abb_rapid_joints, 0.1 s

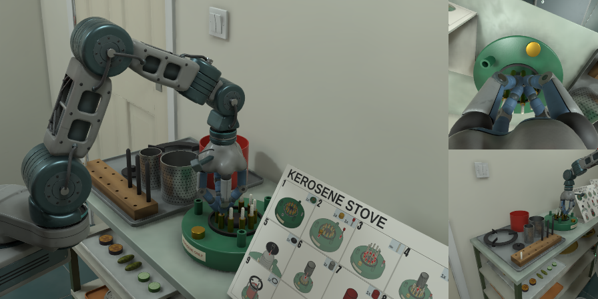R joints 77 -56 16 108 0 56 -71, 436 -291 118, 0 0 -100, 64 77 0, 3, tips 0 -10 157, 11 0 157, 0 11 157, -10 0 157. Torso joints 577. Camera -439 -1031 752, 70 59 -40, 65 -76 2
MoveAbsJ [77.3,-56.5,16.1,108.2,-0.1,55.8,-71.2], vmax, fine, tool0;
g_MoveTo 2.6;
Set_thumb [0.0,-10.3,156.7];
Set_index [11.3,0.0,157.0];
Set_middle [0.0,11.3,156.8];
Set_ring [-10.3,0.0,157.2];
Set_torso [577.3];

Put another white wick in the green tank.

MoveAbsJ [77.3,-56.6,16.0,108.3,-0.1,55.8,-71.1], vmax, fine, tool0;
g_MoveTo 1.1;
Set_thumb [0.0,-11.3,156.7];
Set_index [12.3,0.0,157.0];
Set_middle [0.0,12.5,156.8];
Set_ring [-11.4,0.0,157.2];
